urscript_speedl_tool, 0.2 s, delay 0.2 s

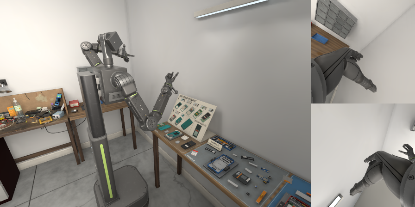R 152 184 1194, 58 -77 26, -31 8 95, 60, tips 13 -11 103, 13 88 104, 5 37 62, -8 34 56, -18 32 50. L -264 68 1605, 71 22 67, 70 -31 -64, 81, tips 13 10 103, 18 -89 104, 3 -90 105, -11 -90 102, -24 -88 86. Base. Camera 1439, -1 35 94, 100 3 0

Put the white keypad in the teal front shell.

speedl(in_tool([0.177, -0.275, -0.058, 1.35, 1.44, 2.04]), a=5) # right
rq_move(66) # right
set_thumb([0.000, 0.000, 0.000]) # right
set_index([0.000, 0.000, 0.000]) # right
set_middle([0.000, 0.000, 0.000]) # right
set_ring([0.000, 0.000, 0.000]) # right
set_little([0.000, 0.000, 0.000]) # right
speedl(in_tool([0.000, 0.000, 0.000, 0.00, 0.00, 0.00]), a=5) # left
rq_move(0) # left
set_thumb([0.000, 0.000, 0.000]) # left
set_index([0.000, 0.000, 0.000]) # left
set_middle([0.000, 0.000, 0.000]) # left
set_ring([0.000, 0.000, 0.000]) # left
set_little([0.000, 0.000, 0.000]) # left
set_base([0.000, 0.000, 0.00])
